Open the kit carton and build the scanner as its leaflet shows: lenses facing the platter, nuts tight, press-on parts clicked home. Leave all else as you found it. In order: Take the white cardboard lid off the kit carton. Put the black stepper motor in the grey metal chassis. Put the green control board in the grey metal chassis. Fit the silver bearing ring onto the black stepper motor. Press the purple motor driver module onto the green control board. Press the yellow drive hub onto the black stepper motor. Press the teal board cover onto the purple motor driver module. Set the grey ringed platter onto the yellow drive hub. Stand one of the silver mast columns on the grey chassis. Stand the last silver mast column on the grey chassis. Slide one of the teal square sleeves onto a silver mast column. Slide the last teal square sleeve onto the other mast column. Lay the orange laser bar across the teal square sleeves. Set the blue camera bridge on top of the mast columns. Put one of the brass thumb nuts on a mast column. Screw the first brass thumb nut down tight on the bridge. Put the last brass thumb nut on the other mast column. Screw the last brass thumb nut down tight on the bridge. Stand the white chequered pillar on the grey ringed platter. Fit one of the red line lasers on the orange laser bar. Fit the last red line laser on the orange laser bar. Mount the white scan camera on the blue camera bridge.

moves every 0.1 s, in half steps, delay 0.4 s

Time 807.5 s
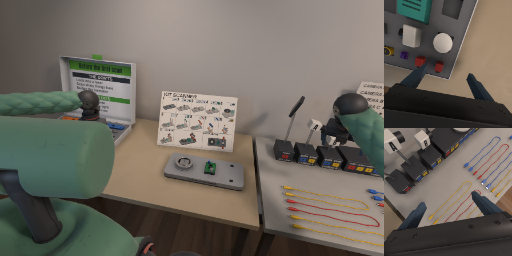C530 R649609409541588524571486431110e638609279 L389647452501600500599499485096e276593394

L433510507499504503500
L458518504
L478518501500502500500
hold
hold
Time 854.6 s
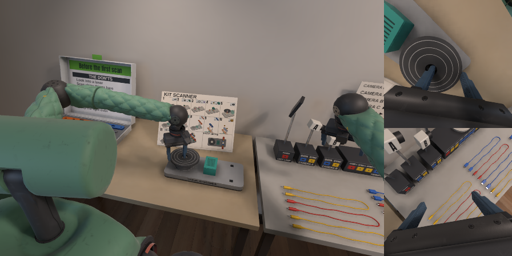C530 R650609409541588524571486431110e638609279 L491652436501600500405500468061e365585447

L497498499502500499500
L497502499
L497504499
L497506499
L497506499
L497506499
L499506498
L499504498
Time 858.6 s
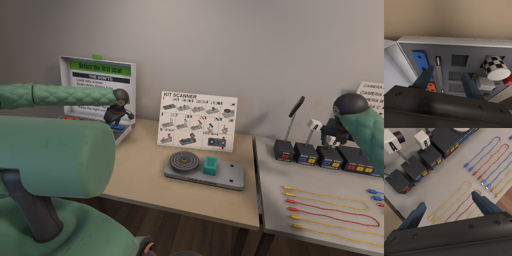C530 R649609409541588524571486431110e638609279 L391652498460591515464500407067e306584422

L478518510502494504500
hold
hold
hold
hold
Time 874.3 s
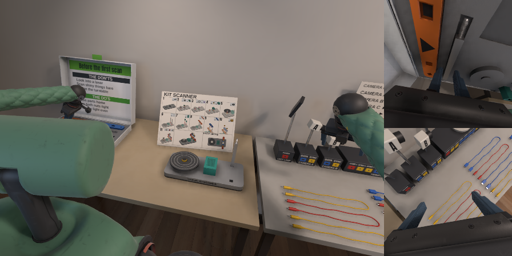C530 R649609409541588524571486431110e638609279 L323658518451587510480500402026e286590405

hold
hold
L499498498
hold
hold
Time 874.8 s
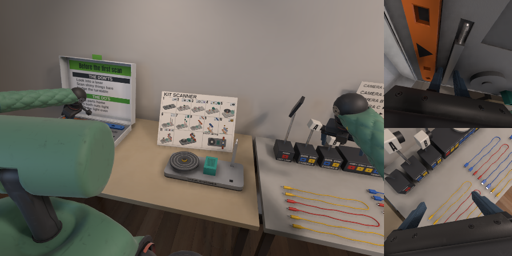C530 R649609409541588524571486431110e638609279 L324661519451586510480500402026e286591406

hold
L497498499500500500483
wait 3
L499488498
L499470498499500498495
L517452490499500494500e508482503
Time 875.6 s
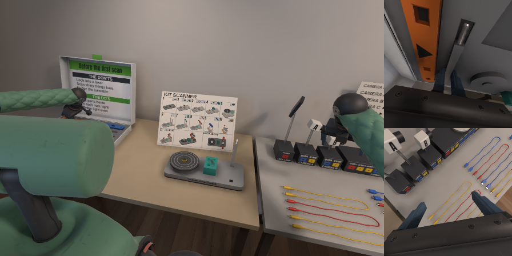C530 R649609409541588524571486431110e638609279 L323661519451586510480500402013e286591406

L548442475499500487500e507480501
L579448461496500482500e509486505
L595468453495500480500e514488511
L601486451495500480500e516492515
L605492451494500478500e517496518
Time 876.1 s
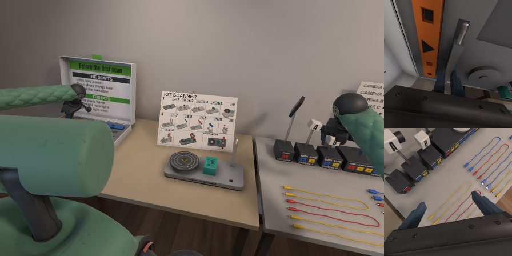C530 R649609409541588524571486431110e638609279 L326654517454588510480500402013e286589405

L604492449494500478500e521496521
L606492448494500478500e521498521
L606492448494500478500e521498521
L606492448494498478500e524496524
L604492449495498480500e524496524
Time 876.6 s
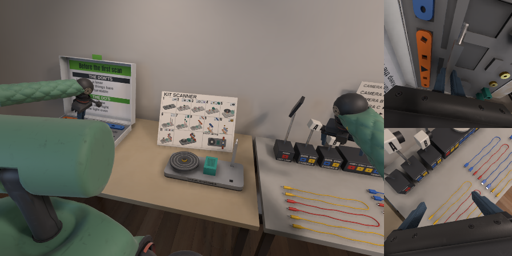C530 R649609409541588524571486431110e638609279 L353648506470595507479500402013e287586405

L602490450495500480500e527496525
L604490449494500478500e527496525
L605490451496500478500e531498528
L605490451496500478500e531500529
L606490448494500478500e534498530
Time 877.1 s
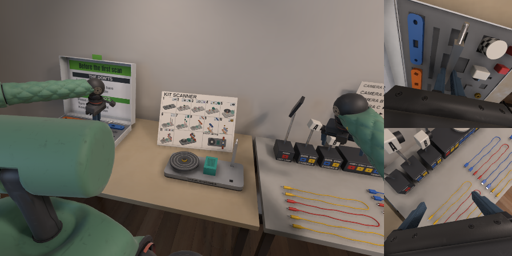C530 R650609409541588524571486431110e638609279 L381646492487599503480500402013e290585409

L602490450495500480500e537498531
L604488449495500480500e539498532
L602488450494500478500e539500532
L604488449496500478500e542502533
L603490452496500478500e545502534
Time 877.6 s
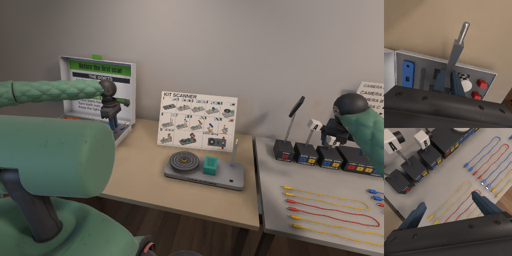C530 R649609409541588524571486431110e638609279 L413643478508600499480500402013e299583416

L603490452494500478500e547502535
L602488450494500478500e550504536
L602488450497500479500e553508537
L604488449497500479500e554506536
L602486450494500478500e559506537
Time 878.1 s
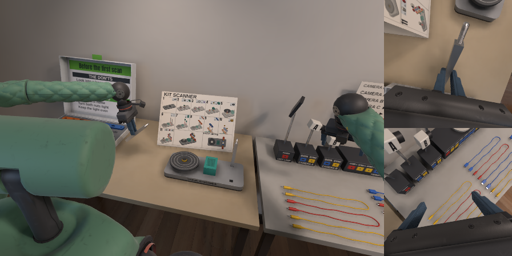C530 R650609409541588524571486431110e638609279 L438641467524597495480500402013e306582421

L602486450494500478500e561504536
L601488451496500478500e565508536
L602486450496500478500e565512536
L602486450496500478500e570514536
L604486449496500478500e578510534
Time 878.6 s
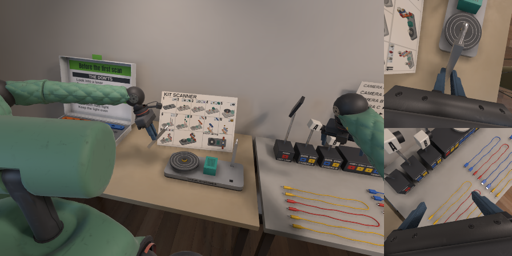C530 R650609409541588524571486431110e638609279 L467638454541591491480500402013e319581430

L603486452495500480500e577508533
L603484452495500480500e579510532
L604484449496500478500e582512530
L601486451496500478500e581512526
L601486451496500478500e586512524
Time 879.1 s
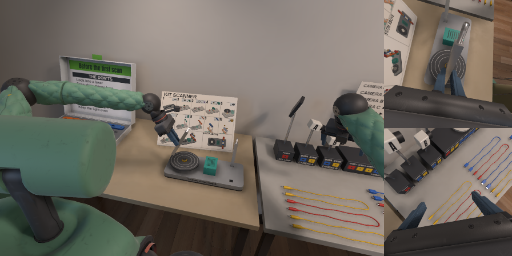C530 R650609409541588524571486431110e638609279 L495635441558581488480500402013e335582438

L602484450496500478500e592512521
L602486450495500480500e591510520
L602494450494500478500e598512516
L597508453496498478500
L584526457497498479500
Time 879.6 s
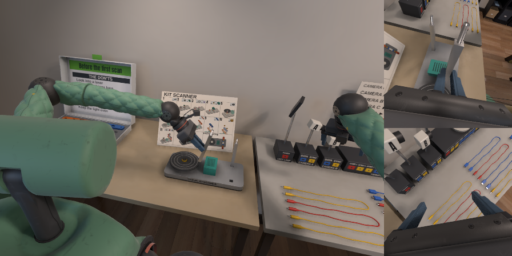C530 R650609409541588524571486431110e638609280 L526631427573567485480500402013e360582445

L559542470496500482500
L534550482498500486500e547542511
L512542492e526530508
L500526496e516522506
Le509518505
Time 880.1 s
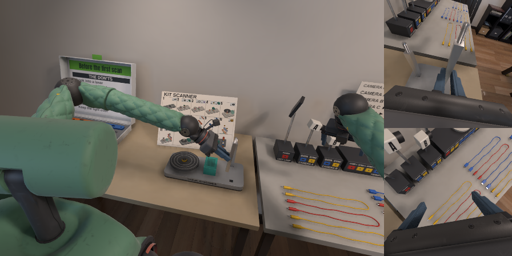C530 R650609409541588524571486431110e638609280 L549636416583553483480500402013e381584448

hold
hold
L499498498499500498500
hold
L496498497
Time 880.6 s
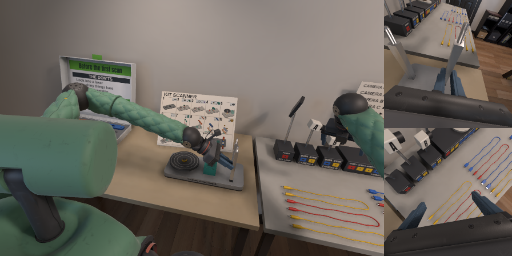C530 R649609409541588524571486431110e638609280 L551643415585550483480500402013e383587449

hold
L498498496
L498502496499500498500
L498506496
L496508497
L496510497
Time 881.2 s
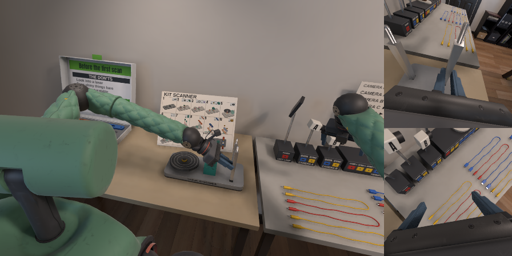C530 R649609409541588524571486431110e638609280 L551643416585550482480500402013e383588449

L496508497
L498508496e512506501
L498508496
L498508496
L496508497
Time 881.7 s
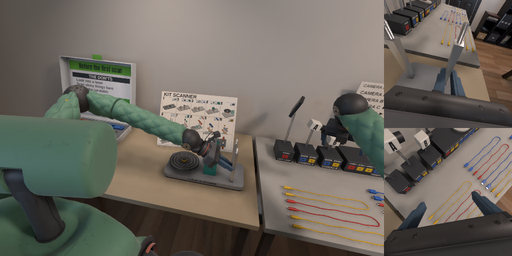C530 R650609409541588524571486431110e638609280 L551646416585549482480499402013e383590449

L496508497
L498508496
L498508496
L498506496
hold
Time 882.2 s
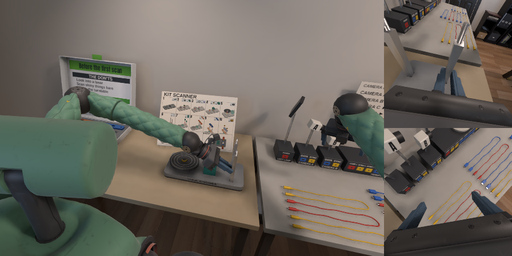C530 R650609409541588524571486431110e638609280 L551648416585549482480499402013e384591450

hold
hold
L498498496500500500500
hold
hold
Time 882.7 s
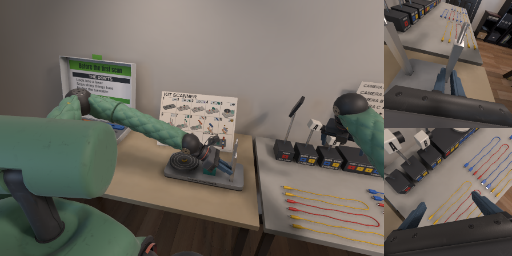C530 R649609409541588524571486431110e638609280 L551650416586549482480500402013e384594450

hold
L496496497
hold
hold
hold
L498498496500500500525
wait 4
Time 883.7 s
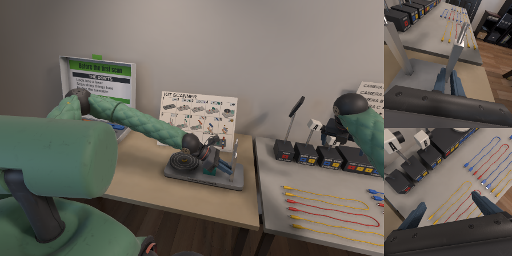C530 R650609409541588524571486431110e638609280 L551650416585549482480499402013e384593450

hold
L492494497
L476486500
L455478508501498502500e465482496
L427470514501492502500e435478493
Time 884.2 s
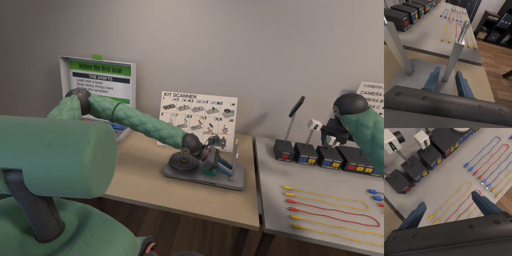C530 R650609409541588524571486431110e638609280 L551650416585549482480499402038e384593450

L405466518501484502500
L393474521501480502500
L394486523502480504500
L390494525500480504500e398512479
L390498525500482504500e395508474
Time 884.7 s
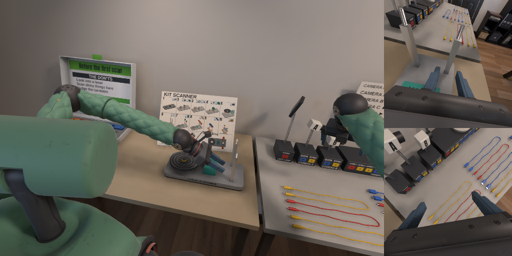C530 R650609409541588524571486431110e638609280 L539645418586550486484499401038e374590449

L391500522500482504500e398512470
L389500523500480504500e395514465
L392498524499480503500e404512459
L390500525499480503500e398510452
L389500523500480504500e400506447
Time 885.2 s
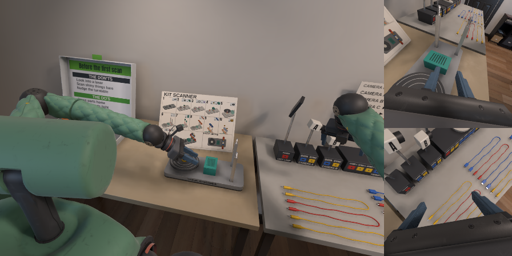C530 R650609409541588524571486431110e638609279 L507643426585553504504500400038e337595442

L389500523500480504500e407508442
L390498525500480504500e404506437
L390498525499480503500e408508430
L392498524499482503500
L390500525500480504500
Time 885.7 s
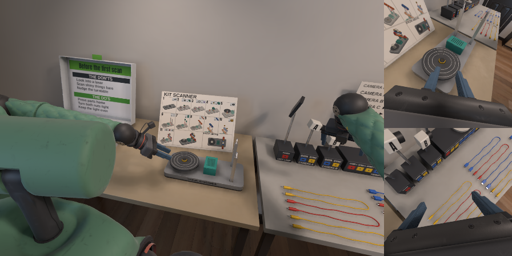C530 R649609409541588524571486431110e638609279 L478643432581555519523500403038e308597427

L387498524498480505500
L387498524497480504500e422516413
L389498523499480503500e427516410
L391500522500480504500
L388500526497480504500
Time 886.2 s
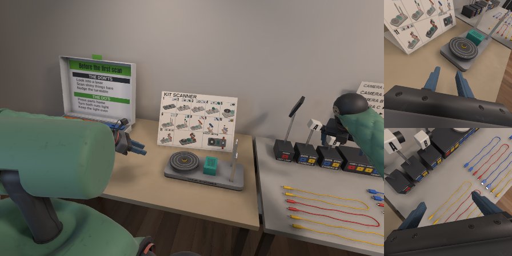C530 R649609409541588524571486431110e638609280 L448643439574558533541500409038e283602405

L388500526497480504500
L386500525499480503500
L385500523499480503500
L387500524497480504500
L387498524497480504500
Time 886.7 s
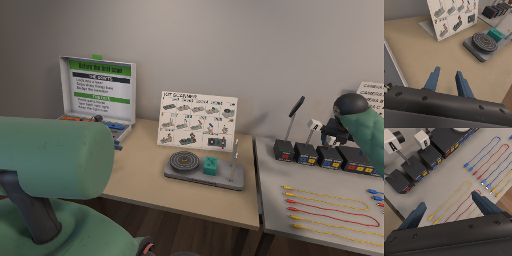C530 R649609409541588524571486431110e638609280 L422644445567560544555499417038e267607383

L387498524497480504500
L385500523497480504500
L387498524499480503500e484530428
L388500521499480503500e488528433
L387498524497478504500e490528441
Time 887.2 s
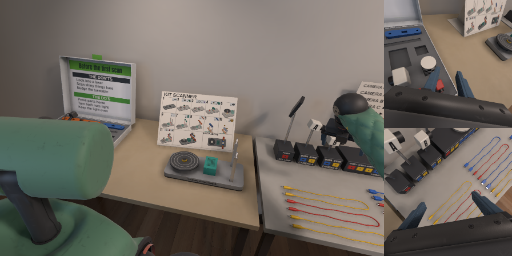C530 R649609409541588524571486431110e638609280 L391644451556563554570500428038e255616357

L389498523496480502500
L387502522496480502500
L387500522499480503500
L390498520499480503500e497518461
L388498521496480502500e498516468
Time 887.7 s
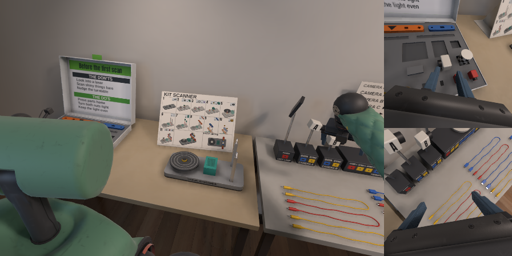C530 R649609409541588524571486431110e638609280 L361644457544565562582500442038e250624335

L387498522496478502500e501514473
L388496521496478502500e500508476
L388498519496480502500e500504480
L389502518496480502500e500504487
L405502518499482503500e500502491
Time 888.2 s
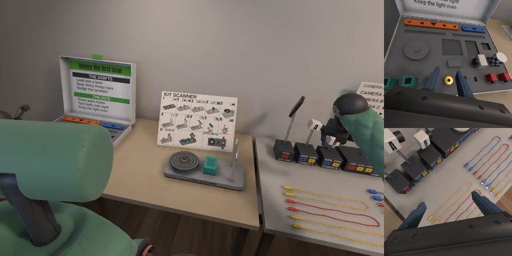C530 R649609409541588524571486431110e638610280 L331645463531568567591499458038e249630321

L424506513499486503500e500500496
L449514508498490501500
L471518505498492501500
L487512501
hold
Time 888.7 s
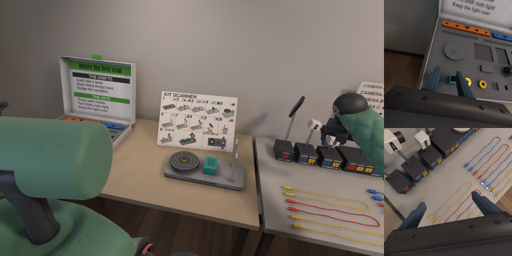C530 R649609409541588524571486431110e638609280 L303645469518570569597500475038e250632315

hold
L501496497
hold
hold
L503496496
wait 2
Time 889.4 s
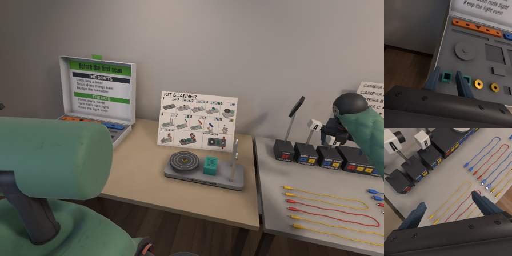C530 R649609409541588524571486431110e638609280 L297649470515571569598500479038e250632314

L500500500
L500510500
L498520501
L497526499
L499530498
L499524498
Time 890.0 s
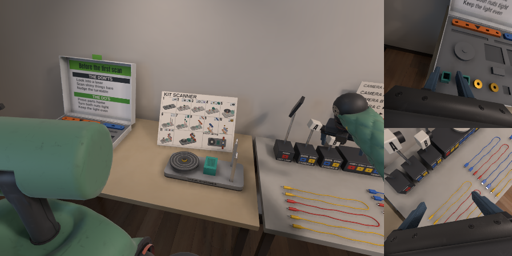C530 R649609409541588524571486431110e638609280 L297649470515571569598500479038e250632314

L499516498e500508500
Le501506506
L501500497
hold
hold
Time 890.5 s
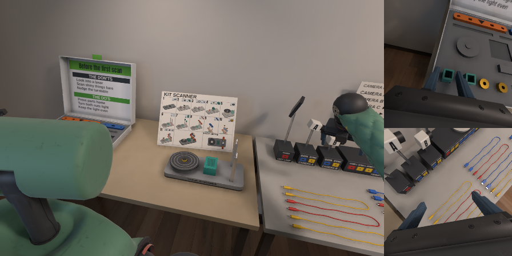C530 R649609409541588524571486431110e638609280 L297656470515571569598500479038e250632313

L499498498502502499480
hold
L499498498500500500500
hold
L499494498
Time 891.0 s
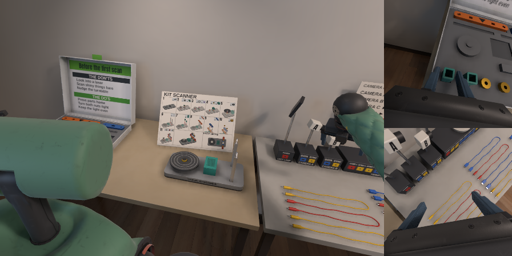C530 R649609409541588524571486431110e638609280 L297657470515571569598500479038e250632313

L499478498
L501456497500500500494
L504426498500502500500
L513404499500506500500e498498525
L544408495500512500500
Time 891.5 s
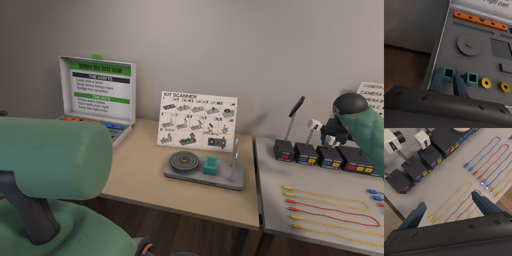C530 R649609409541588524571486431110e638609280 L297657470515571569598500478023e250632313

L577426490500516500500
L598454487500518500500
L609470487502520499500e501486546
L613480487502520499500e503484549
L610486486500518500500e501482550
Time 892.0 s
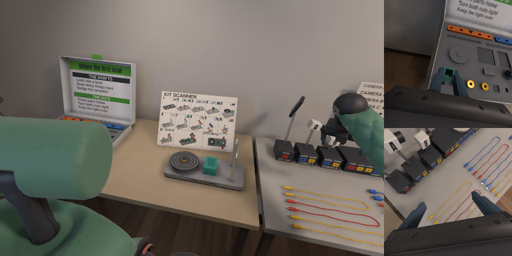C530 R649608409541588524571486431110e638609280 L304637469519571568596500472023e250630319

L612488485500518500500
L614488484499520498500
L613484487499520498500
L610486486500520500500
L612488485500520500500
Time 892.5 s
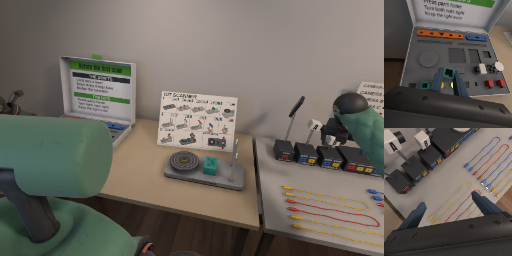C530 R649609409541588524571486431110e638610280 L333631466530571564590500457023e250626331

L612486485500518500500
L612486485502518499500
L610486484501520497500
L611486483499520498500e531460585
L608486485500518500500e534456588
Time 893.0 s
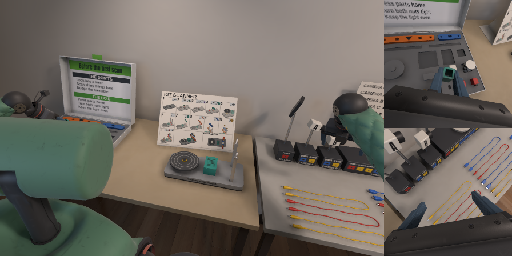C530 R649609409541588524571486431110e638609280 L364628463541571557581500441023e253617349

L612486485500520500500e541456593
L612488485500520500500e546458593
L608486485502518499500e550458589
L602486483501518497500e552460584
L563492488499512498500
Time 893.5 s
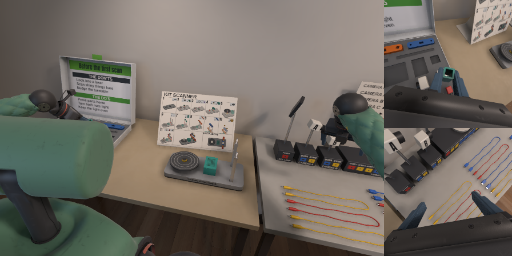C530 R649609409541588524571486431110e638609280 L394625460551571549570500428023e261607372

L518496496
hold
hold
hold
hold
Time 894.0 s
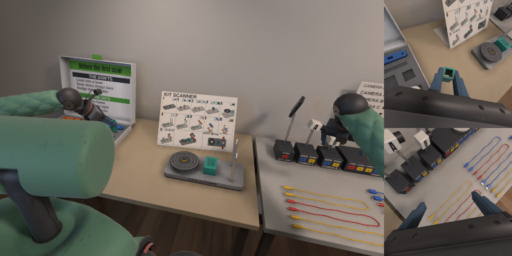C530 R650609409541588524571486431110e638609280 L418623457557571542559500419023e270599387

hold
L496498500
hold
hold
hold
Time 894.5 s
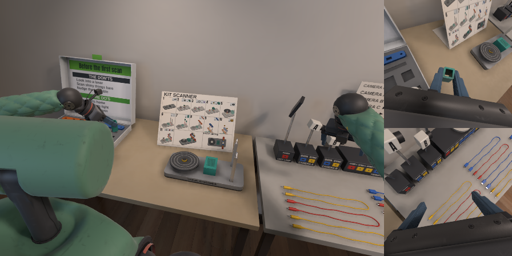C530 R650609409541588524571486431110e638609279 L418623457557570542559500419023e270600387

hold
L545494492500508500500
L592488488500516500500
L613488487500518500500e575460591
L611486483502518499500e579462585
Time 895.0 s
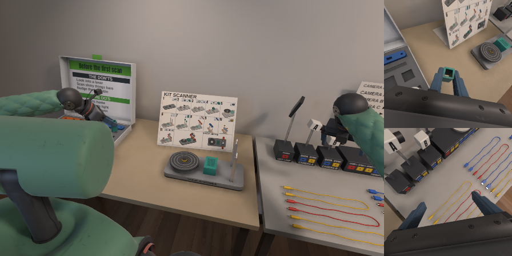C530 R649609409541588524571486431110e638609279 L417623457557570542559500419023e270600387

L609484482502518499500e582464581
L604484482500518500500e585468577
L607486483499520498500e591474577
L610486484501520497500e594476573
L608486485502518499500e598476569
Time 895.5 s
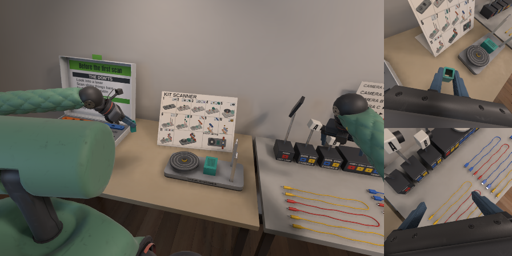C530 R650609409541588524571486431110e638609280 L446620454563571532546500411023e288590408

L609486482500518500500e601480565
L607486483499518498500e600486559
L605486484501518497500e600490555
L603486485502520499500e606494552
L605486484500520500500e609498549
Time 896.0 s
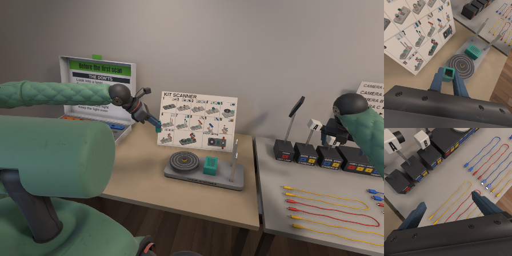C530 R650609409541588524571486431110e638609280 L476617451567571520529500404023e313582426

L605486484499518498500e611502543
L607486483501518497500e611504539
L607484483501518497500e616508536
L603486485500518500500e614510531
L607486483500518500500e619518528
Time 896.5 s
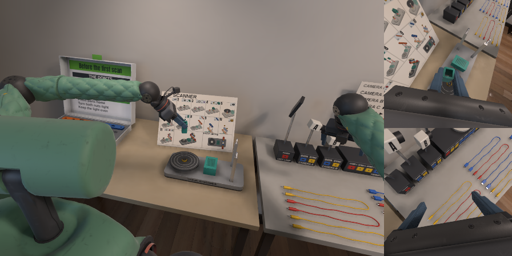C530 R650609409541588524571486431110e638609280 L505614447570571508512500401023e340579439

L605486484501518497500e617522523
L607486483501518497500e621524519
L602486483499518498500e619524513
L588494485500516500500
L574502488502512499500
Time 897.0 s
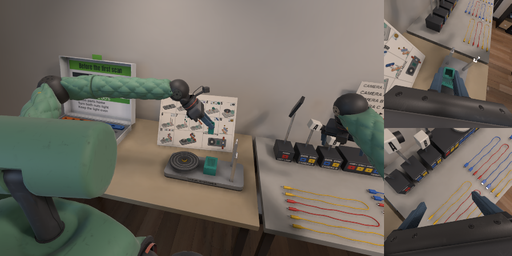C530 R650609409541588524571486431110e638609280 L535611443571571495494500400023e370581446

L547514491501508497500
L521518497501506497500
L505510497
hold
L496496497500500500500
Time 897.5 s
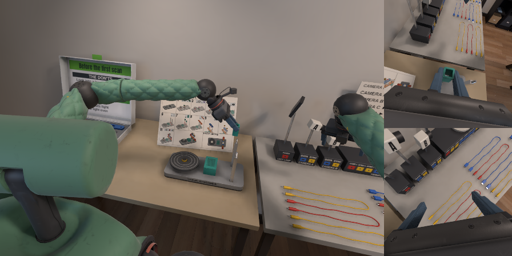C530 R650609409541588524571486431110e638609280 L558612441570571486481500402023e393586448

hold
hold
L499498498
L499500498499500498500
L499504498
